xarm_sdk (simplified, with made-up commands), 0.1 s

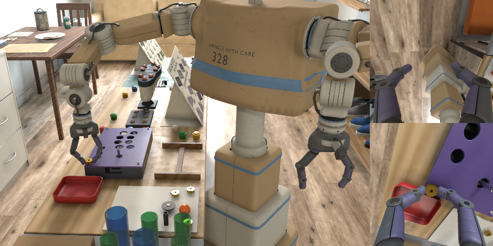R 417 -384 73, 0 0 -100, -87 50 0, 19, tips 0 -18 146, 0 18 146. L 262 362 212, 0 0 -100, 67 -75 0, 78, tips 0 48 146, 0 -47 147. Base. Camera 1068 628 749, -68 -60 -43, -65 76 -2
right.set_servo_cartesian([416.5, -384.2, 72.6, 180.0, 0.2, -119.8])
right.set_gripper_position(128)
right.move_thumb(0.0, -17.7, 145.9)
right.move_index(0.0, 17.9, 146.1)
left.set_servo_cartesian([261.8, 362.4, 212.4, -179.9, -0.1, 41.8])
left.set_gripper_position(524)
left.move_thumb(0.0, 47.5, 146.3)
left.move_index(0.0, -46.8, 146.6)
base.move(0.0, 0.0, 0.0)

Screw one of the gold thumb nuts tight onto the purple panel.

right.set_servo_cartesian([415.3, -384.6, 73.2, 180.0, 0.1, -147.2])
right.set_gripper_position(30)
right.move_thumb(0.0, -4.3, 140.9)
right.move_index(0.0, -0.1, 138.6)
left.set_servo_cartesian([261.7, 362.2, 212.5, -180.0, -0.1, 41.8])
left.set_gripper_position(526)
left.move_thumb(0.0, 47.6, 146.0)
left.move_index(0.0, -47.6, 146.6)
